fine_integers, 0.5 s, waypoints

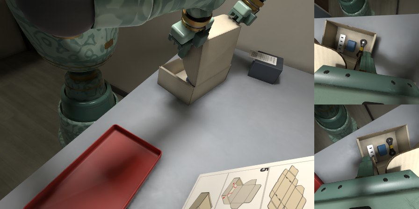R 449 -65 988, -15 36 -92, 49 84 25, 0. L 552 149 986, -38 -10 -92, 35 90 -24, 0. Base. Camera 531 -589 1263, -18 70 -69, 93 35 10
44938,-6526,98807,-6899,-27845,-4623,0,55243,14893,98561,-5624,-27158,2535,0,0,0,0

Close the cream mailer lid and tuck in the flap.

43269,-5744,96747,-6903,-28140,-4692,0,53650,15716,96520,-5653,-27463,2661,8,0,5,0
